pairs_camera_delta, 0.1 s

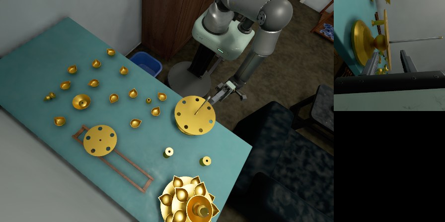R 217 -44 836, -75 56 -35, 14 -38 -91, 48. Camera 808, 15 -38 -91

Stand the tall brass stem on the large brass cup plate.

position x=+18 y=+6 z=-19 rotation rx=+0.4 ry=+4.4 rz=-5.4
